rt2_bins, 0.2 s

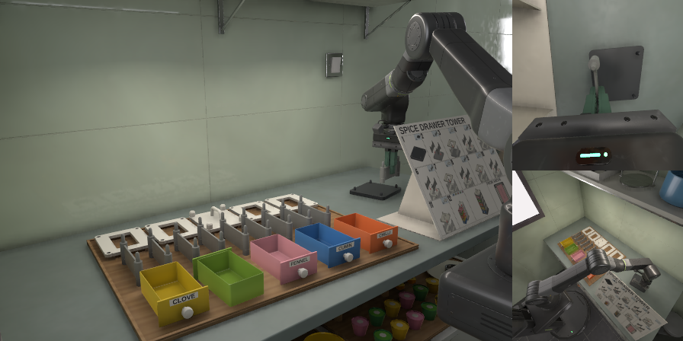R 644 -408 86, 0 1 -100, 98 19 0, 3. Base. Camera -141 702 410, 79 -57 -24, -59 -80 -3

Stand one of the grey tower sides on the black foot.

0 128 128 125 128 128 128 255 128 128 128
